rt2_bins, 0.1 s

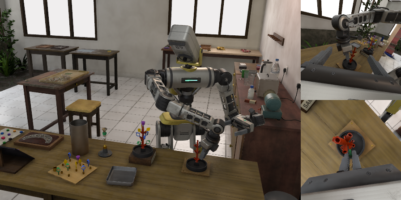R 423 -4 885, -26 -21 -94, -61 80 -1, 10. L 380 145 1016, 29 -95 -9, -96 -30 0, 110. Base. Camera 1675 -481 1649, -93 14 -33, 14 99 2

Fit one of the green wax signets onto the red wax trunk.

0 126 127 127 129 126 128 240 128 128 128 128 128 128 0 128 128 128
